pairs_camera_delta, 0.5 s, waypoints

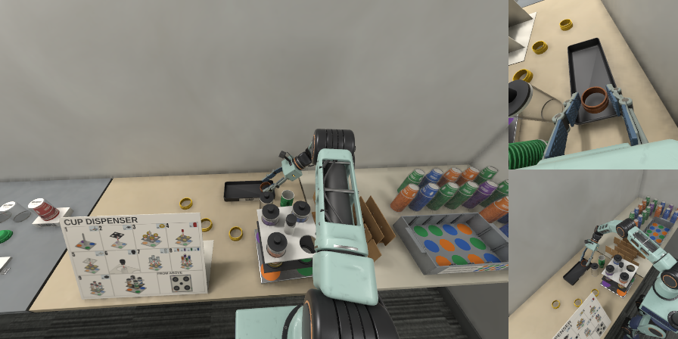R 62 74 958, -71 53 47, -4 -70 72, 58. Base. Camera 773, 0 -72 -69

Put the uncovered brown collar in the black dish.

position x=+0 y=+10 z=+9 rotation rx=+0.0 ry=+0.0 rz=+0.1 grip=-5
